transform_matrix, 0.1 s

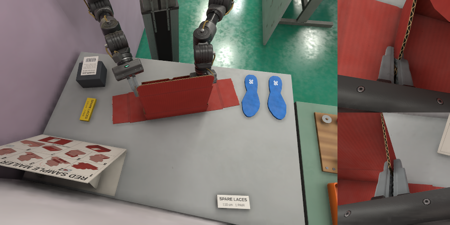R 494 -154 180, 86 21 -47, 25 -97 1, 3. L 468 130 19, 44 -1 -90, 0 -100 1, 3. Base. Camera 866 -51 798, -40 1 -92, 15 99 -6
right matrix: 0.451 0.247 0.858 0.494 0.122 -0.969 0.215 -0.154 0.884 0.007 -0.467 0.180; gripper: 0.003
left matrix: 0.896 0.005 0.444 0.468 0.009 -1.000 -0.008 0.130 0.444 0.011 -0.896 0.019; gripper: 0.003
base: 0.000 0.000 0.000

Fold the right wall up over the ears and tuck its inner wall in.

right matrix: 0.458 0.255 0.852 0.495 0.125 -0.967 0.223 -0.153 0.880 0.005 -0.475 0.180; gripper: 0.026
left matrix: 0.897 0.019 0.441 0.468 0.018 -1.000 0.007 0.129 0.441 0.001 -0.898 0.008; gripper: 0.000
